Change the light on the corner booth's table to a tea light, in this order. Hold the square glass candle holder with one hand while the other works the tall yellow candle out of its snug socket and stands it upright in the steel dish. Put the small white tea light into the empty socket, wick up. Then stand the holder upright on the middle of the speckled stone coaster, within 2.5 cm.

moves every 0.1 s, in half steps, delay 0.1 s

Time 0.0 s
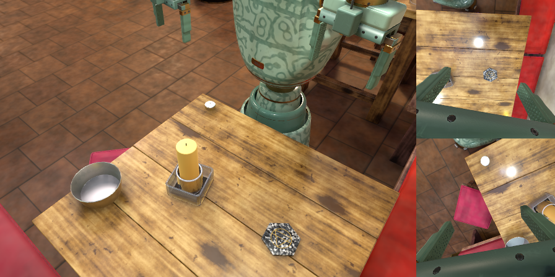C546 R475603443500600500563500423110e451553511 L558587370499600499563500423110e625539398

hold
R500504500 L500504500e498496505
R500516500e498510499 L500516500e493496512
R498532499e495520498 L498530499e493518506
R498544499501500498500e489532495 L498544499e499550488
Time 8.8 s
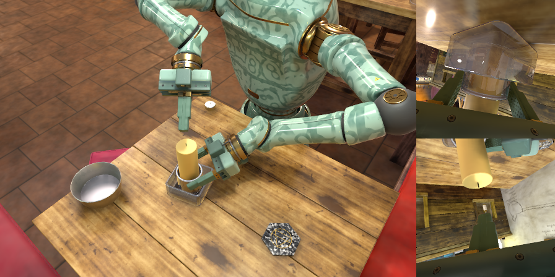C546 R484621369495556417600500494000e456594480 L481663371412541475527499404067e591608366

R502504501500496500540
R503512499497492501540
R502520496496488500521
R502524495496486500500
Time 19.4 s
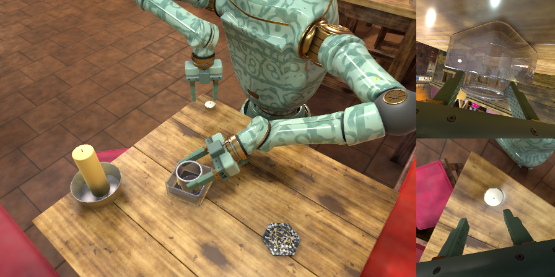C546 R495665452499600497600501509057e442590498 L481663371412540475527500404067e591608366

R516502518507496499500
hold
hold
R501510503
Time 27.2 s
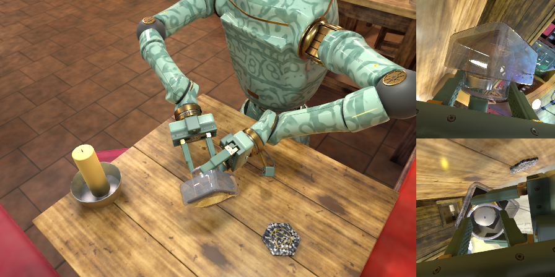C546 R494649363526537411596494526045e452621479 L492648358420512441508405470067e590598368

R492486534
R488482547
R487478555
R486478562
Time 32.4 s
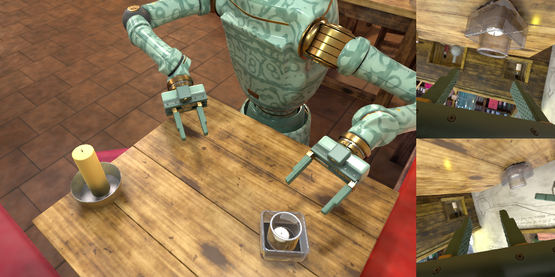C546 R489641384526537411596495526045e438619496 L548643341427539443561498421086e648638409

hold
hold
hold
hold
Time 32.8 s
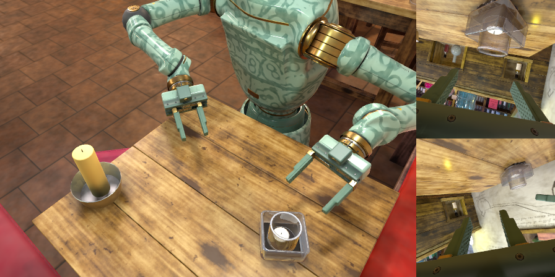C546 R489641384526537411596495526045e438619496 L548643341427539443561498421086e648638409

hold
hold
hold
hold
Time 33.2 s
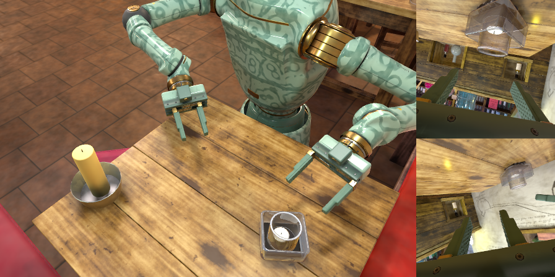C546 R489641384526537411596495526045e438619496 L548643341427539443561498421086e648638409

done
